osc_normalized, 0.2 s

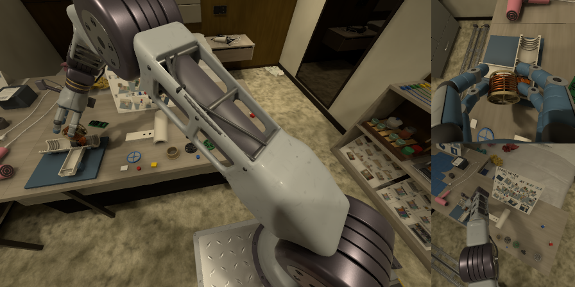R 784 606 161, -28 60 -75, 96 22 -18, 42, tips 19 -29 146, 18 29 146, -18 32 147, -18 -32 147. Base. Camera 292 175 559, 62 -12 -78, -20 -98 0

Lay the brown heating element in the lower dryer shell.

[0.070, 0.254, -0.033, 0.281, -0.062, -0.144, 0.33, 0.000, 0.000, 0.000, 0.000, 0.000, 0.000, 0.000, -0.007, 0.000, 0.000, 0.006, -0.006, 0.000, 0.000, 0.000]
